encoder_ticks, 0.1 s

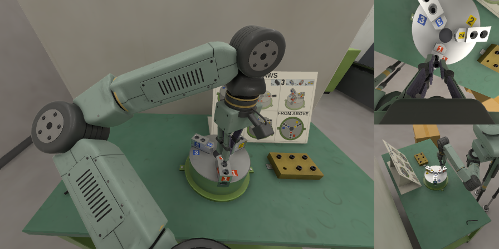R joints -64 109 51 124 51 108 68, 518 -27 188, 0 0 -100, 62 -79 0, 14. Torso joints 564. Base. Camera 239 20 485, 76 18 -63, 23 -97 0
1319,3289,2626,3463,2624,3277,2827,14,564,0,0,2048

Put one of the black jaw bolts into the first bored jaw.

1317,3286,2627,3466,2626,3276,2827,9,564,0,0,2048
